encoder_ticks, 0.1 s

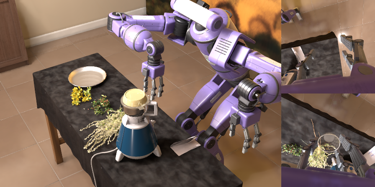R joints 126 56 -77 127 -90 87 -92, 465 13 120, 13 2 -99, -20 98 -1, 65. L joints -19 88 70 96 94 -106 1, 401 588 191, 0 0 -100, 0 100 0, 90. Torso joints 288. Camera 1337 1375 1256, -42 -70 -58, -85 53 -3
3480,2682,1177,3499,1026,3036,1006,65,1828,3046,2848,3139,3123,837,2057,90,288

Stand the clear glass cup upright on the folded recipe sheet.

3493,2588,1178,3437,1013,3041,1005,59,1828,3046,2848,3138,3123,837,2057,90,288
